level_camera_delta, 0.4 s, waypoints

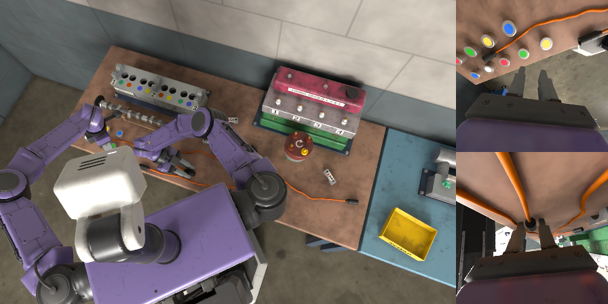R -218 1187 340, 66 70 -26, 36 0 93, 29. L -529 1101 427, -14 99 -10, 56 0 -83, 29. Base. Camera 1206, -5 94 33, 100 5 0

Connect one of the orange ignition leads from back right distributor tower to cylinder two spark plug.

R500498500500500500471 L500500500 B500500500
